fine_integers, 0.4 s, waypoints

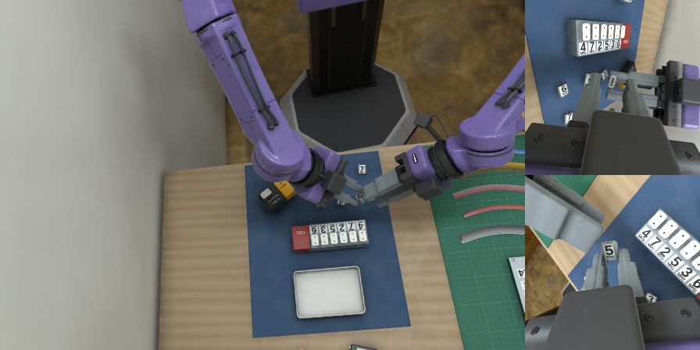R 587 -144 864, 15 60 -78, 74 -60 -32, 17. L 607 -104 888, 6 -79 -60, -16 -61 78, 30. Camera 887 -254 1680, -42 -6 -91, 14 98 -13
58651,-14398,86392,-23569,-9779,-5328,1745,60690,-10369,88846,22193,-1401,1594,2987

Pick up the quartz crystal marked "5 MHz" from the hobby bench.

58612,-14373,86388,-23604,-9760,-5327,832,60788,-11238,88209,21700,-1876,1858,1787
